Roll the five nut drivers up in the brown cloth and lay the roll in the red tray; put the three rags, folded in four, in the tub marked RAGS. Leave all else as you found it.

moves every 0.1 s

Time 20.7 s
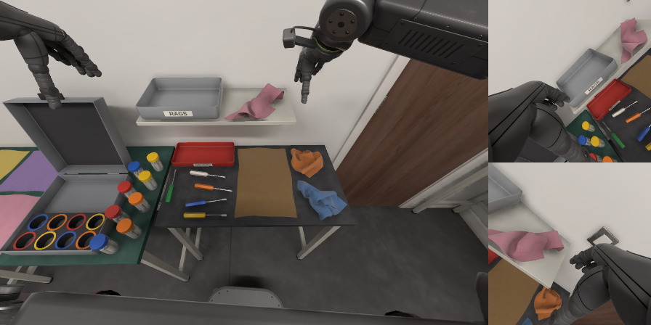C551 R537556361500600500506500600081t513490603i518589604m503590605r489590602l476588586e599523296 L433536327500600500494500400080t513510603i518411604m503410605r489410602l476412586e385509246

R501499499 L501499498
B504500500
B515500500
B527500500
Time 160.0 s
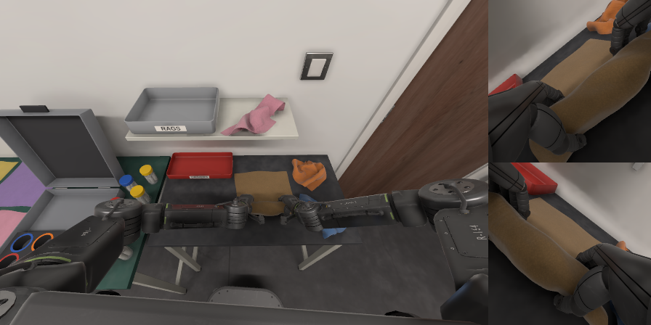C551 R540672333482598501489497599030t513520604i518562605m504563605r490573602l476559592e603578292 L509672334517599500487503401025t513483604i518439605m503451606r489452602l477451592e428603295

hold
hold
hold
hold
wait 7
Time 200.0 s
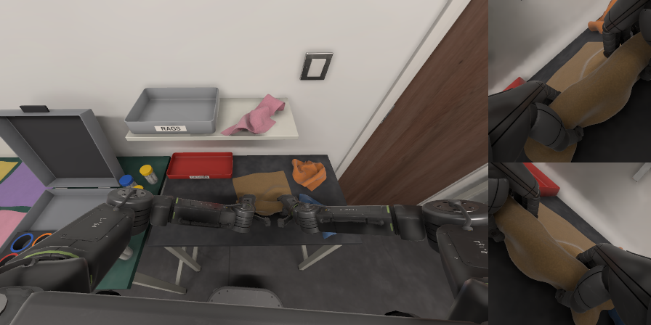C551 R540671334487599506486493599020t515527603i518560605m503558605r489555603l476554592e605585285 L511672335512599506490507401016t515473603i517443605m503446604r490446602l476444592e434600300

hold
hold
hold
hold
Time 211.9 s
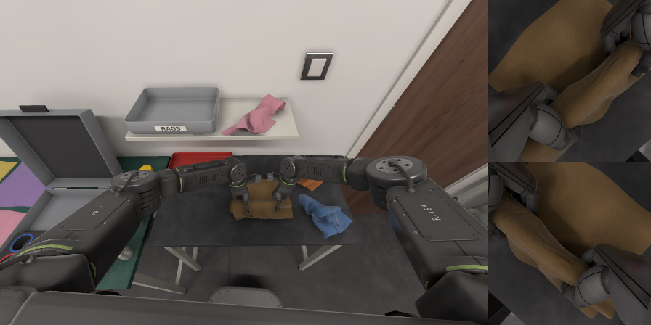C551 R534667330489557419487580558000t514537601i517550604m504549604r490548601l477549592e581578305 L505667330514563423489424436015t515472603i517443605m503446604r490447602l477445591e440592307

hold
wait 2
Lm501502499
hold
hold
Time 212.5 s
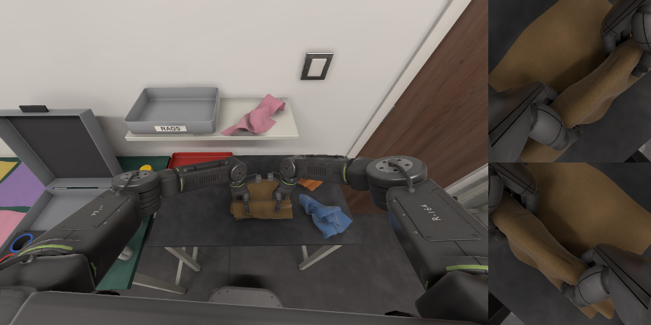C551 R534667330489557419487580558000t514537601i517550604m504549604r490548601l477549592e581578305 L505667330514563423489424436014t515472602i517443605m503446604r490447602l477445591e440592307

Ri500492498 Ll500500501
R500500499t500504498i500495499m500501500r500502501l500502500 Lt499492498i500507499m500499500r500498500l500498501
Rt500493501i500502500m499505501r500506501l500506500 Lt498502501i500501500m500496501r500495500l500495500
Rt499486503i500505501m499507502r500508501l500507500 L499499499t498509502i500498500m499494501r500493500l500494500
R503500499t499486503i500506501m500507502l500507500 L495499499t498509502
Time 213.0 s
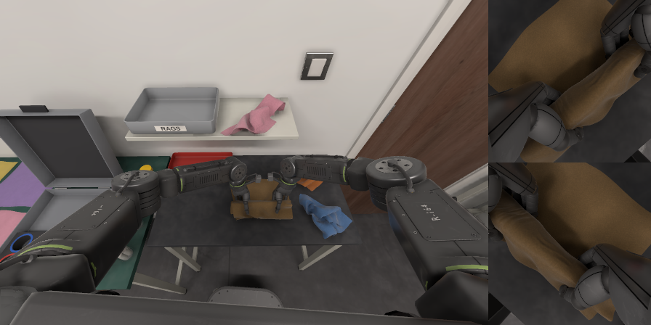C551 R534667330489557419487580558005t513534602i517551604m504551604r490552602l477553592e580578305 L505667330514563423490424436020t514474603i517441605m504443605r490444603l477441592e440592307

R506500499t499489502i500506501m500505501 L491499499t498508501i501499500
R509499499t500496500i500503500m500501500 L488499499m500499500
R509499498t500499500i500501500 L488499498i501501500
R509499498t500501500i500499500 L488499498
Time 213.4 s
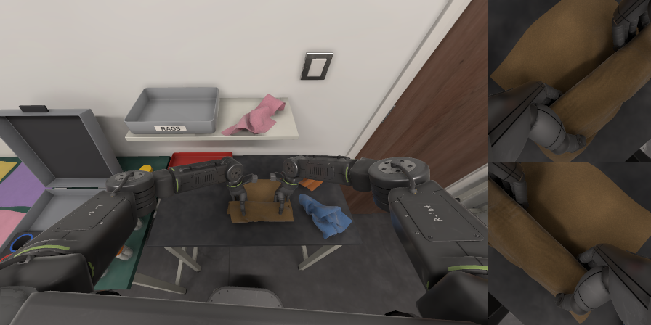C551 R537667330490557419487580558023t512522604i518558605m503557605r490556602l477558592e582578304 L502667330514563423489424436032t512484605i518439605m503439605r490440603l477437592e437592307

R510499499i500498500 L488499499t500499500i500502500
R510499499 L488499499t500498500
R509499499 L488499499i499502500
R509499499 L488499499e492496501
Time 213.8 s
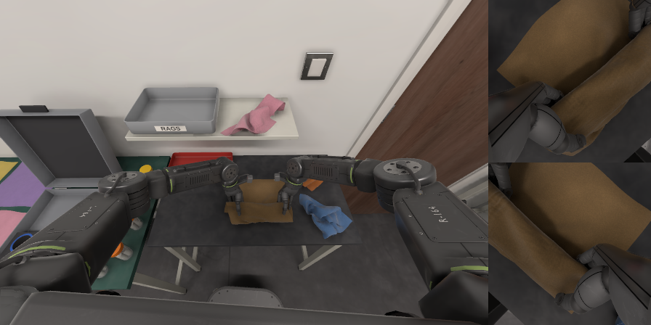C551 R540667330489557419487580558021t512523604i518557606m503556605r490556602l477558592e584578303 L498667330514563423489424436030t512483605i518440605m503440605r490440603l477437592e433592306

R509499499 L488499499
R509499499 L488499499t500498499
R509499499 L488499498
R509499499 L488499499
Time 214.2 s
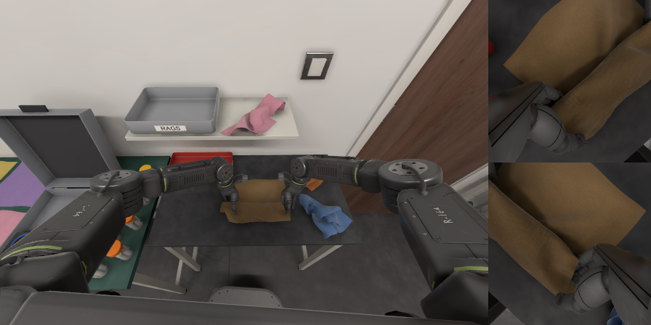C551 R544667330489557419487580558021t512523604i518557605m503556605r490556602l477558592e586577303 L494667330514563423489424436029t513482604i517440605m503439605r490440603l477437592e430590306

R510499499 L488499499t500499500
R510499499 L488499499
R509499500 L488499498
R509499500 L488499498t500501500
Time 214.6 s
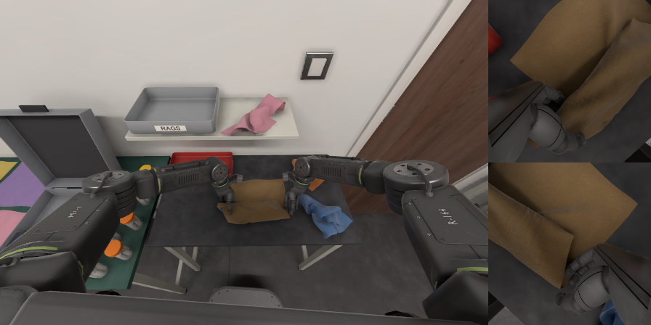C551 R547667330489557419487580558021t512523604i518557605m503556605r490556602l477558592e588577302 L489667330514563423489424436028t513481604i517440605m503439605r490440603l477437592e426590305

R509499499e500498501 L488500499t500501500
R509499499 L488500499
R509499499 L488499499
R510500499 L488499498i500499500
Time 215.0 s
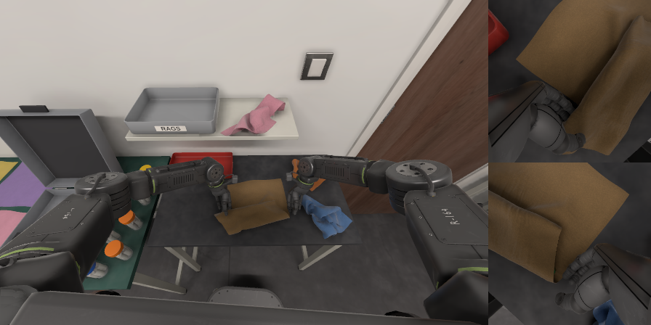C551 R551667331489557419487580558021t512523604i518557605m503556605r490556602l477558592e589577301 L485667330514563423489424436029t513482604i517441605m503439605r490440603l477437592e423590304

R510499499 L489499499i500499500
R508495501 L491495501
R506491502 L492491503
R506488504 L494488504
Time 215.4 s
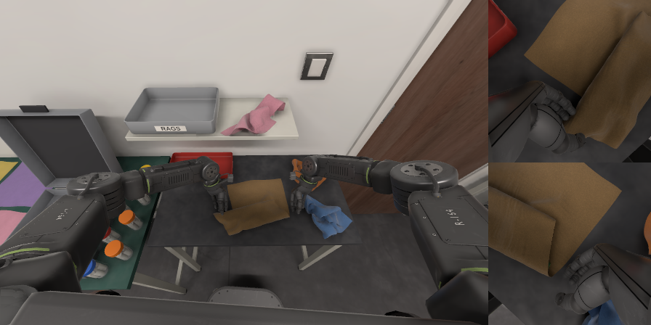C551 R554666331489557419487580558021t512523604i518557605m503556605r490556602l477558592e591576301 L482666331514563423489424436029t513482604i517440605m503440605r490440603l477437592e421589303

R506487504 L495487504
R506486505 L495487504
R505487504 L495487504
R503491502 L496491503
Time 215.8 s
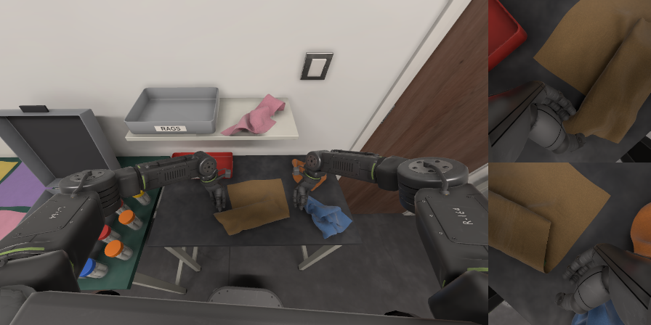C551 R556662333489557419487580558021t512523604i518557605m503556605r490556602l477558592e592573301 L480662332514563423489424436029t513482604i517440605m503440605r490440603l477437592e419586304

hold
hold
hold
hold
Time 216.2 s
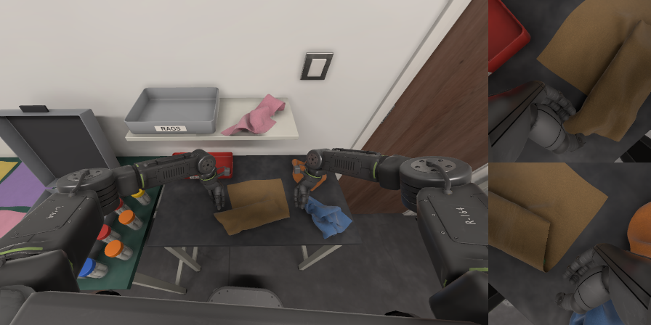C551 R556660333490557419487580558021t512523604i518557605m503556605r490556602l477558592e593573301 L479660333514563423489424436029t513482604i517440605m503440605r490440603l477437592e418586304

R500499499
Rt500499500i500501500m500501500r500501500l500501500 L500499499501500500500
R495496500506498499500 L501496501506501501500
R489493501513497499500t500498500m500502500r500502500l500502500 L503493504512503502500
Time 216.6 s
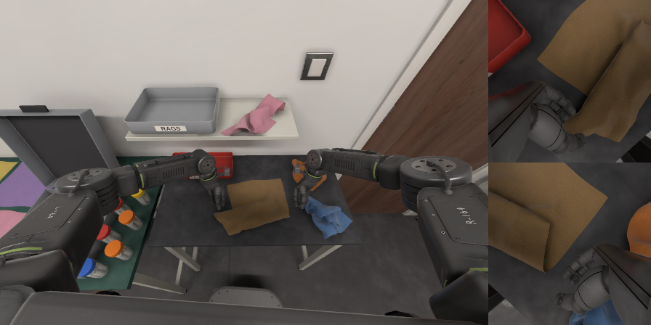C551 R556660334490559420486579560022t512522604i518557605m503557605r490557602l477558592e593572301 L479660333513564425489425434029t513482604i517440605m503440605r490440603l477437592e418586304

R485492501517496499500i500501500 L504492507516504502500
R483493501519496499500t500498500i500501500m500502500r500502500l500502500e508482500 L505493508517505502500r500499500
R483494502519496498500i500502500l500502500 L506495508517505503500
R482495502519495498500t500498500 L508496507517505503500
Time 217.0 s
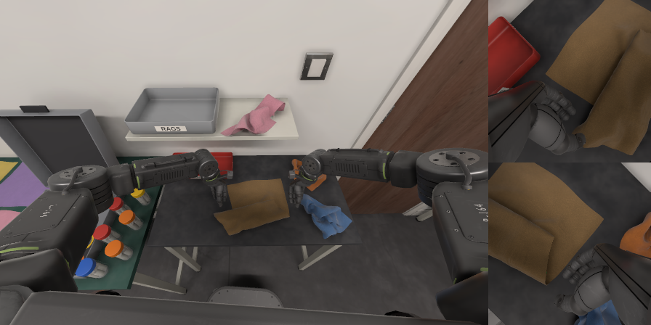C551 R551659335495575435485564575026t512520604i518558605m503559605r490559602l477561592e597566301 L481658337507579439487440421029t513482604i517440605m503440605r490439603l477437592e416584304

R482496502519495499500i500502500m500501500r500501500l500502500 L509497508518504503500e501495504
R481497502519495499500m500502500r500502500 L509498508518504502500
R480498503519496499500 L510500508518504502500
R479500504520496500500m500501500 L512502508518503501500
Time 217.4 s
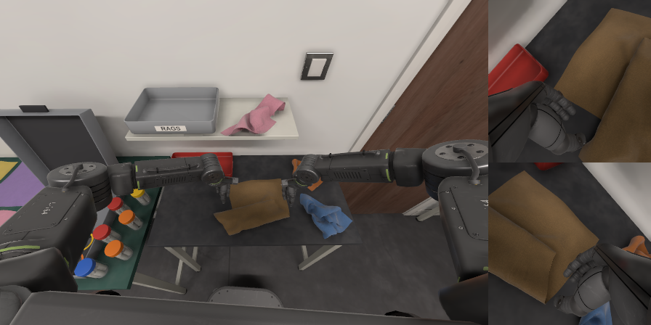C551 R544658337501589454481545587029t512519604i518560606m503561605r490561602l477562592e597562301 L484658341501590457484458411029t513482604i517440605m503440605r490439603l477437592e416582305

R477503505520496501500t501499500 L516505509518502500500
R476506505520496501500 L518508510519502500500
R476510506519497501500 L519512509519501500500
R478512506519497501500e492525498 L518514508519501500500
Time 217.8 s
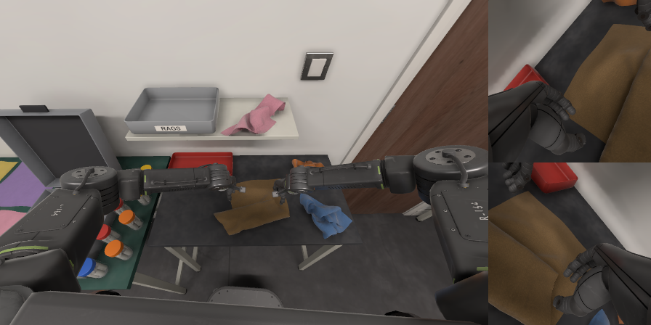C551 R536660340502597477476523594030t513518604i518560606m503561605r490561602l477562592e595567301 L490661345500598479482479404029t513482604i517440605m503440605r490439603l477437592e420586305

R483513503518497501500e495525495 L515515506518501500500
R489514501516498501500 L511515503517501500500
R495515499511499501500 L506515501512501500500
R499516499 L502515499
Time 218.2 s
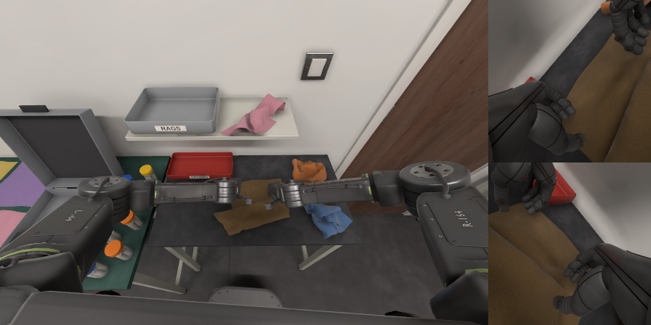C551 R531665342501600496473504596030t513518604i518560606m503561605r490561602l477562592e594576299 L495666348500600498481498402029t513482604i517440605m503440605r490439603l477437592e424592302

R500515499 L500514499
R500513500 L499513499
R500510500 L499510499
R500507500 L499507499
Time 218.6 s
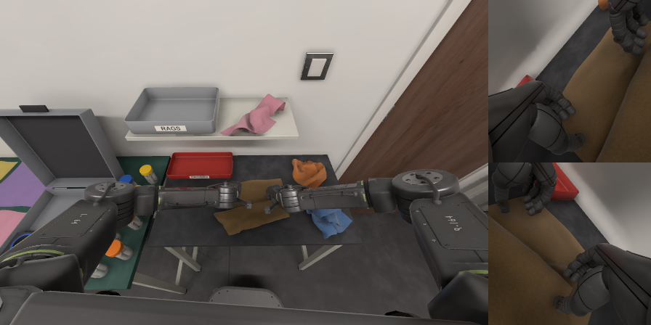C551 R531670342500600497473503596030t513518604i518560606m503561605r490561602l477562592e593580298 L495671348500600500481500402029t513482604i517440605m503440605r490439603l477437592e425595301

R500504499 L500503499
hold
hold
hold
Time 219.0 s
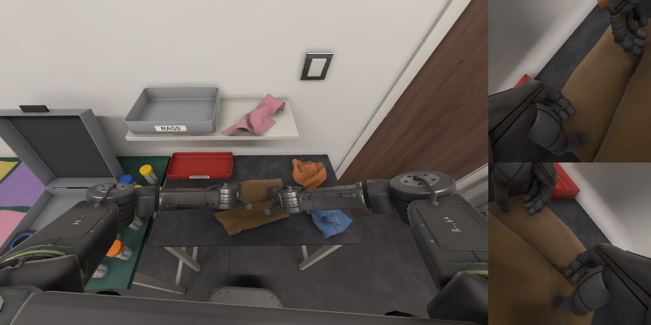C551 R531671342500600497473503596030t513518604i518560606m503561605r490561602l477562592e592581298 L495672348500600500481500402029t513482604i517440605m503440605r490439603l477437592e426595301

hold
hold
Li500499500
hold
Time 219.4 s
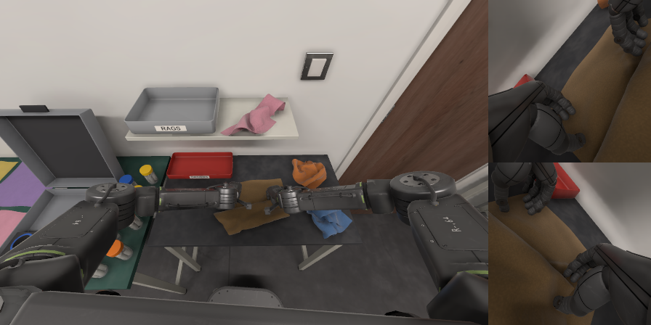C551 R531671342500600497473503596030t513518604i518560606m503561605r490561602l477562592e592581298 L495672348500600500481500402029t513482604i517440605m503440605r490439603l477437592e426595301

hold
hold
Li501500500
hold
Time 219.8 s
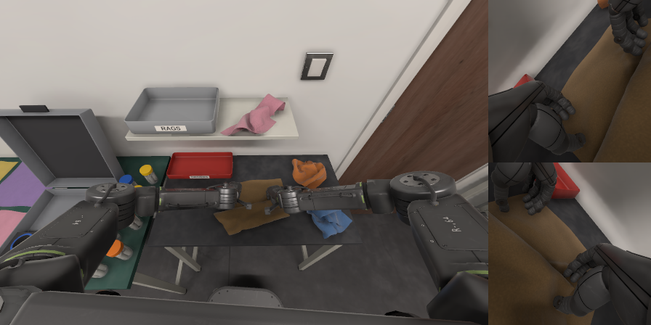C551 R531671342500600497473503596030t513518604i518560606m503561605r490561602l477562592e592581298 L495672348500600500481500402029t513482604i518440605m503440605r490439603l477437592e426595301

Rt500502500i500498500m500498500r500498500l500498500
R500499498t500505499i500497499r500493500l500494500 Lt500501500
R500498498t501512497i500493498m500497499 Lt500501501
Rt501518495i500490497m500495498r500495500l500495500
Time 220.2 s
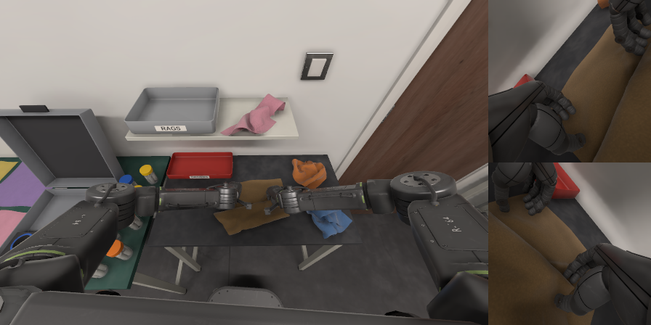C551 R531671342500600497473503596023t513523604i518557605m503559605r490556602l476558592e593581298 L495672348500600500481500402029t513482604i518440605m503440605r490439603l477437592e426595301

R501499498 Li499499501
Ri500495499m500496499r500498500l500498500 Li499500500
R500500497t500504499i500497500m500497500r500497500l501497500
R500499497t500503500i500497500m500497500r500497500
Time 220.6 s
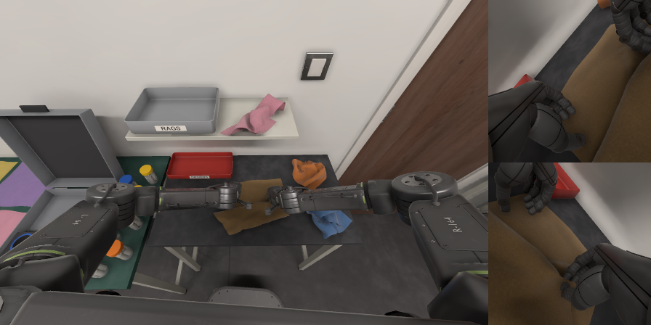C551 R531671342500600497473503596002t514537600i518549603m503554604r490553602l477555592e593581298 L495672348500600500481500402029t512482605i517440605m503440605r490439603l477437592e426595301

R500499497r500497500l500497500
Rt500504499i500496499m500497500r500497500l500497500
R500500497t500505499r500497500l500497500
Ri499495499m500497500
